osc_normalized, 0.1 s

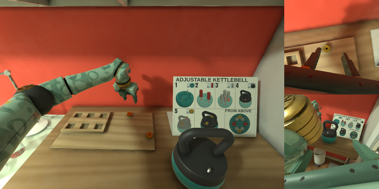R 107 -347 282, 80 57 -19, 59 -72 35, 110. L 676 298 139, 36 -1 -93, -3 -100 0, 56. Base. Head 22 31. Camera 190 33 501, 79 32 -52, 37 -93 0

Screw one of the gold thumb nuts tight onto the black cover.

[0.000, 0.000, 0.000, 0.000, 0.000, 0.000, -1.00, 0.009, 0.024, -0.111, 0.000, 0.000, 0.000, -0.01, 0.000, 0.000, 0.000, 0.000, 0.000]
